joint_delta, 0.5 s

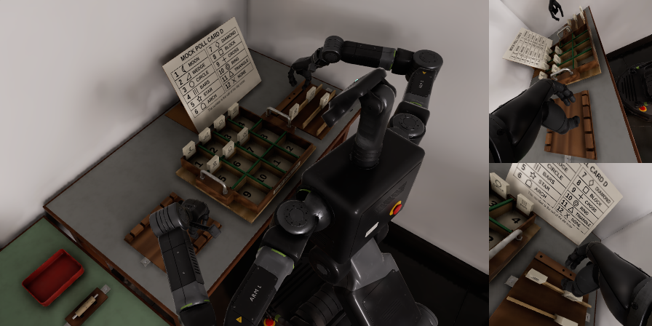R joints 97 70 -92 103 76 -56 25, 524 -344 141, -1 0 -100, 98 20 -1, 28, tips 15 25 124, 24 68 125, 6 68 126, -10 40 66, -22 39 60. L joints 103 113 -89 134 116 -68 -39, 255 347 165, 0 0 -100, -54 84 0, 30, tips 15 -25 124, 24 -70 125, 7 -69 125, -10 -41 66, -22 -39 60. Torso joints 253. Base. Camera -261 634 1150, 48 -42 -77, -66 -75 1

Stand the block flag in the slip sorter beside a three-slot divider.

R431554507393584589313501t500500500i500499500m500500500r500500500l500500500 L500500500500500500500501t500501500i500500500m500500500r500500499l500500500 B500500500
